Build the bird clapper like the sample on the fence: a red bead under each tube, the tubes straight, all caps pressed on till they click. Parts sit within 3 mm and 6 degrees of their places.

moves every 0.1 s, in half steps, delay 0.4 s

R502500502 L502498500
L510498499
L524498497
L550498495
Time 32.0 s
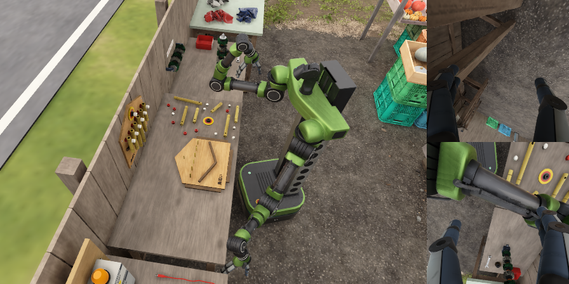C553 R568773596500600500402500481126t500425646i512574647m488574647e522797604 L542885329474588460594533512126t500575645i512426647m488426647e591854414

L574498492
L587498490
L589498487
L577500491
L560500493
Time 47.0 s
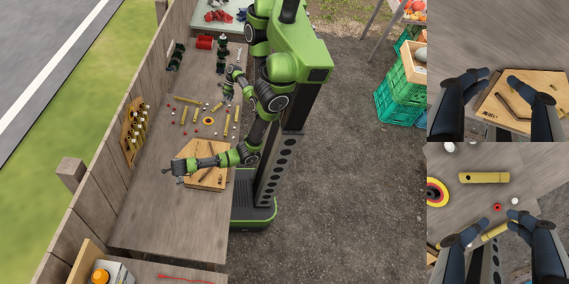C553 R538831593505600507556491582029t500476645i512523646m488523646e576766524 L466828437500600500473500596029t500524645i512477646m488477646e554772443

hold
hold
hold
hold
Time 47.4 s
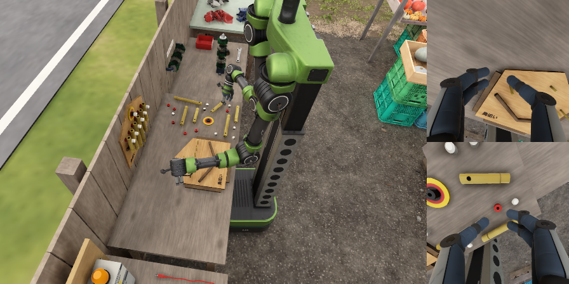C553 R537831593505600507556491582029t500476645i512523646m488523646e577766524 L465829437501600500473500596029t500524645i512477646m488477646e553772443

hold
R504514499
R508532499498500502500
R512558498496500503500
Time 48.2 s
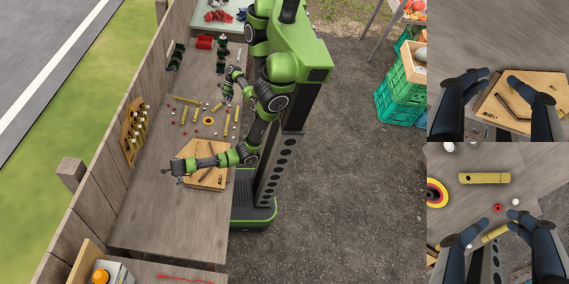C553 R538833593505600507556491582029t500476645i512523646m488523646e576766524 L465829437500600500473500596029t500524645i512477646m488477646e553772443

R504552499t500504500i500496500m500496500
R504534499t500505500
R502520500t500505500i500496500m500496500
R502510500t500505500i500495500m500495500
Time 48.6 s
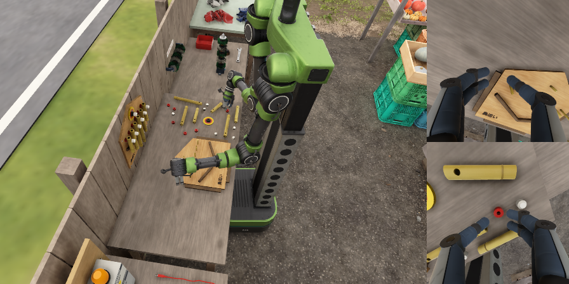C553 R539846593504600505556494583029t500476645i512523646m488523646e574767526 L465829437500600500473500596029t500524645i512477646m488477646e553772443

Rt500505500
Ri500495500m500495500
Rt500505500i500495500m500495500 L502498502
R503504504t500502500i500495500m500495500
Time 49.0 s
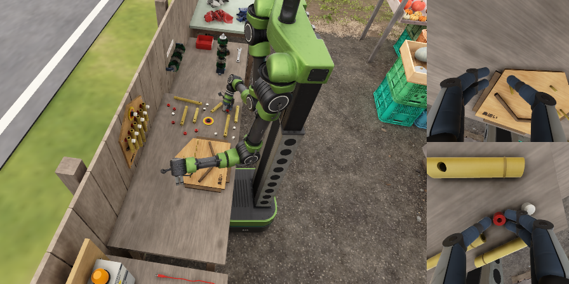C553 R540853593503600504556495583022t500481645i512520646m488520646e573768528 L465829437500600500473500596029t500524645i512477646m488477646e553772443

R503502504t500501500i500499500m500499500
R503486504t500505498i500497499m500497499
R501464504t500511496i500493497m500494497
R488426504t500514494i500490496m500491496
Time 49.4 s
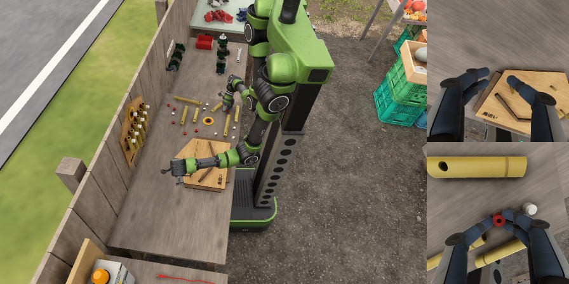C553 R540853593503600504556495583014t500484645i512515647m488515647e573768528 L465829437500600500473500596029t500524645i512477646m488477646e553772443

R469398507t500512495
R433396510i500489496
R396414509
R365446503
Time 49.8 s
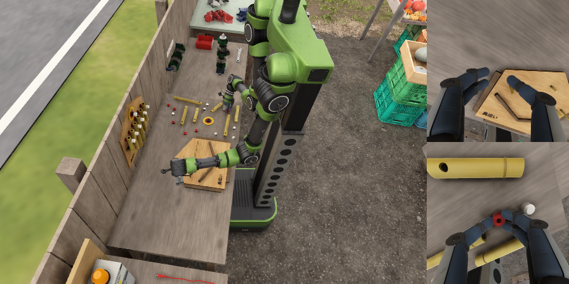C553 R540851593503600504556495583012t500485645i512514647m488513647e573768527 L465829437500600500473500596029t500524645i512477646m488477646e553772443

R347472492
R344490470
R351496445
R367498416
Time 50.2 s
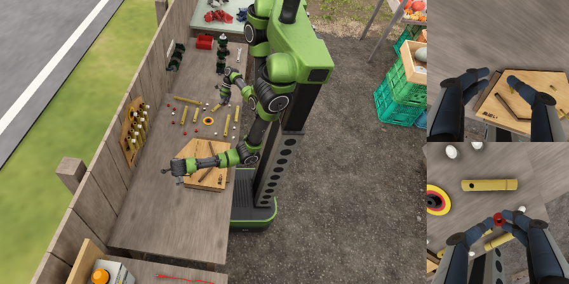C553 R531836594504600505556494582010t500486644i512514647m488513646e577768530 L465829437500600500473500596029t500524645i512477646m488477646e553772443

R385498391
R410500367
R431500354
R453500343
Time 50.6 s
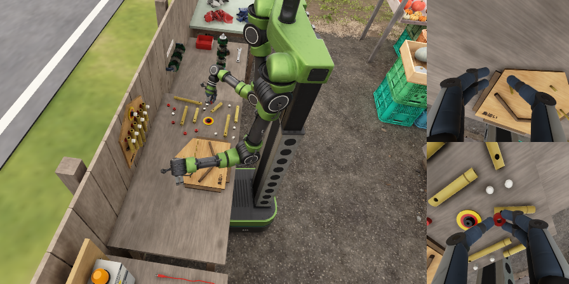C553 R506833591504600505556494583010t500486644i512514647m488513646e577771544 L465829438500600500473500596029t500524645i512477646m488477646e553772443

R471500339
R487500336496500503500
R499502337
R509504337
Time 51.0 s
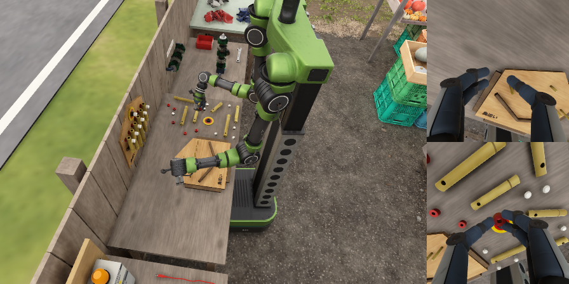C553 R490832572504600505556494583010t500486644i512514647m488513646e577771551 L465829437500600500473500596029t500524645i512477646m488477646e553772443

R516508342
R520514358i500488495
R519522380
R514528415
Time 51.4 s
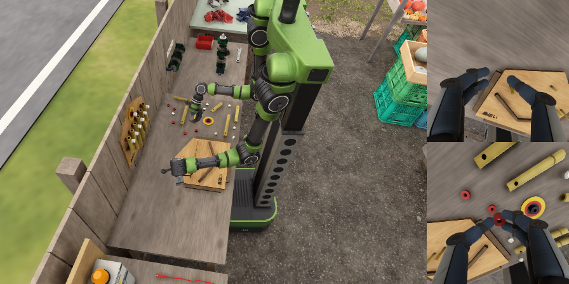C553 R485832546503600505556494583010t500486644i512514647m488513646e580771556 L465829437500600500473500596029t500524645i512477646m488477646e553772443

R510532446
R507524475
hold
hold
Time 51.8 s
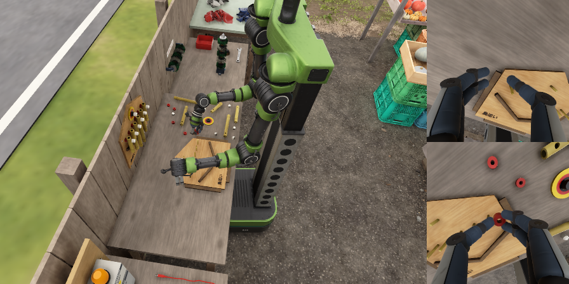C553 R488834522503600504556495583010t500486644i512514647m488513646e578771561 L465829437500600500473500596029t500524645i512477646m488477646e553772443

hold
hold
R502500500
hold
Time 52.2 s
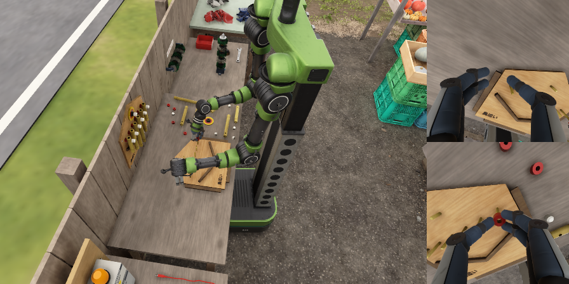C553 R489838516503600504556495583010t500486644i512514647m488513646e576771562 L465829437500600500473500596029t500524645i512477646m488477646e553772443

R502498500
hold
R502500500
R502506502
R502510502
R500514502
R500520500
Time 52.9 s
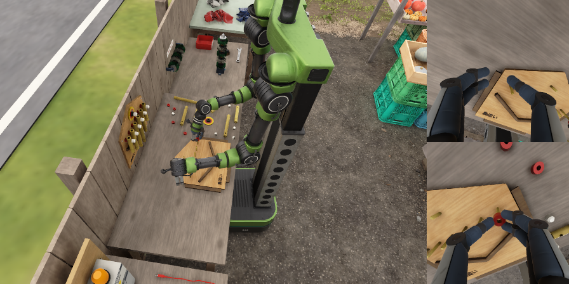C553 R489838515503600503556496583010t500486644i512514647m488513646e576771562 L465829437500600500473500596029t500524645i512477646m488477646e553772443

R502528500
R502532500
R502536500
R502536500
